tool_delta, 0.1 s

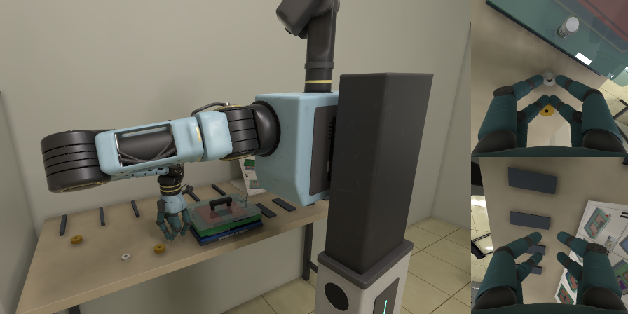R 162 345 988, 0 100 0, -62 0 78, 22, tips 18 -19 131, 19 19 131, -19 19 131, -19 -19 131. L -192 434 697, 0 100 0, 85 0 -52, 16, tips 19 16 131, 19 -17 131, -19 -7 131, -19 6 131. Base. Camera 1267, 0 27 96, 100 1 0

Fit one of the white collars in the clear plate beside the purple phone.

R500499500500500500499t500500501i500500500m500500500r500500500 L510505448500500497486t500496499i500505499m500506498r500494497 B500500500
